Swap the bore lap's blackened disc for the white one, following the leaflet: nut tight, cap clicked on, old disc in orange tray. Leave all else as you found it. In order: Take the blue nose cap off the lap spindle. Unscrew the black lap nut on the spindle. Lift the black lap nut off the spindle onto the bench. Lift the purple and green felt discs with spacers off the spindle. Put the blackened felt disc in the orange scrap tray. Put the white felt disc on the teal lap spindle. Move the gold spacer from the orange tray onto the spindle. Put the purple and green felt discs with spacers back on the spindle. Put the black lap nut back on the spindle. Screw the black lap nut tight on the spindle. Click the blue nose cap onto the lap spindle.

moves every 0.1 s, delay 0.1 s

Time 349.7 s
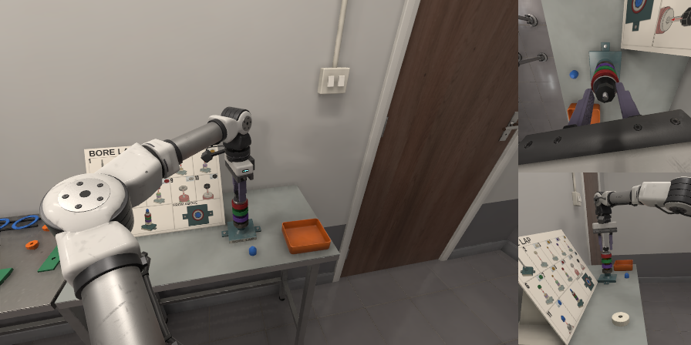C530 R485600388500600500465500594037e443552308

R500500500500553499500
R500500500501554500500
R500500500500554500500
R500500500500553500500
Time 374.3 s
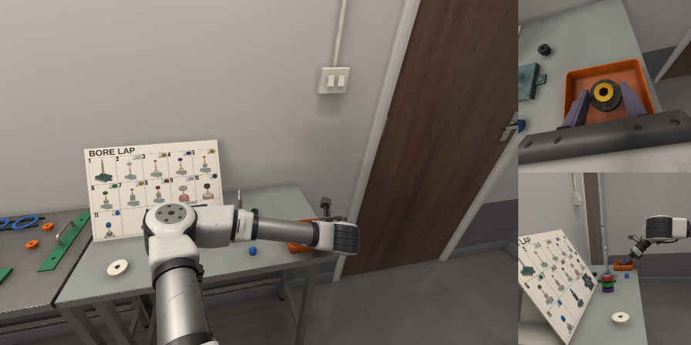C530 R537632382483564575598500522049e459576326

R500507500500500500514
hold
R500501500
hold
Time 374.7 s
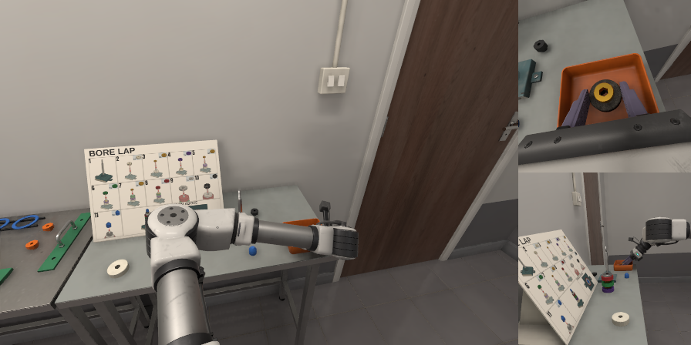C530 R537634382484564575598500522049e459578326

hold
hold
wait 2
R500493498
R500485495
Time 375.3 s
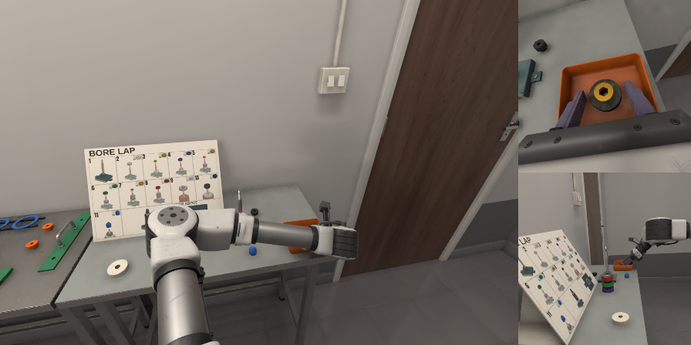C530 R537634382484564575598500522063e459578326

R499473490
R496464486500499501500
R487462485500498501500
R476467484500498500509
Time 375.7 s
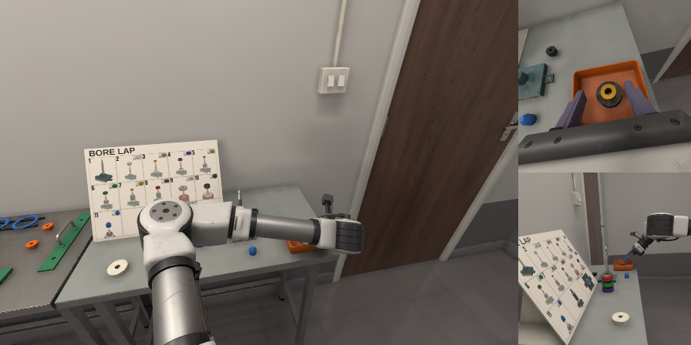C530 R536624378483564575598500522063e458573324

R463477484500497500500
R454485486500497500500e462489472
R450493488500497500500e458493467
R448498489500497500500e457497463
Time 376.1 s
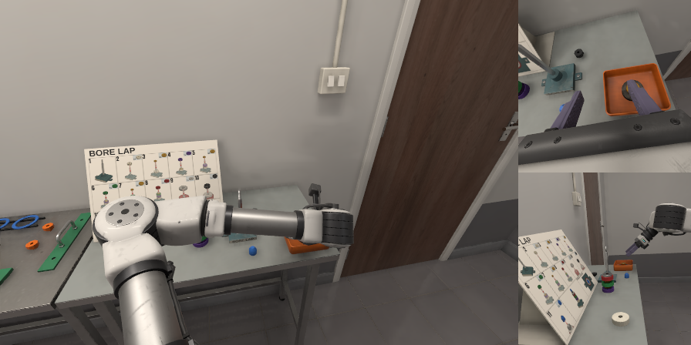C530 R522613371480564574597500526072e445567316

R448501489500497500500
R448500489500497500500
R448500489500497500500
R448500489499497500500
